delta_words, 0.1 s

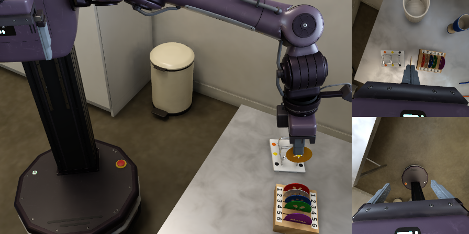R -303 417 596, 0 100 0, -99 0 -13, 110. L 265 614 536, 18 98 -3, -14 0 -99, 0. Camera 735, 0 70 72, 100 0 0

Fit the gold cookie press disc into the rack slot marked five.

R right 0 tipaway 0 L left 8 down 2 near 45 tipnear 1 cw 2 tipright 4
